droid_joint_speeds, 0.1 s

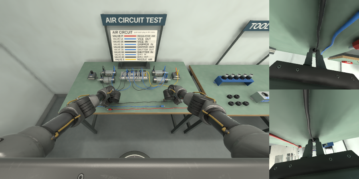R joints 51 15 -76 32 -48 -70 -13, 603 -423 15, 15 -76 -63, 98 20 0, 12. L joints 48 5 -65 32 -55 -85 -4, 573 306 15, 11 76 -64, -99 15 0, 12. Torso joints 936. Base. Head 0 52. Camera 124 1 775, 62 0 -78, 0 -100 0

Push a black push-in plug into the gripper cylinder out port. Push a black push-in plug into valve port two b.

[0.01, 0.23, 0.23, 0.57, -0.50, -0.26, 0.37, 1.00, -0.01, 0.08, 0.36, 0.29, -0.45, -0.32, 0.32, 1.00, 0.000, 0.000, 0.000, 0.00, 0.00, 0.00]
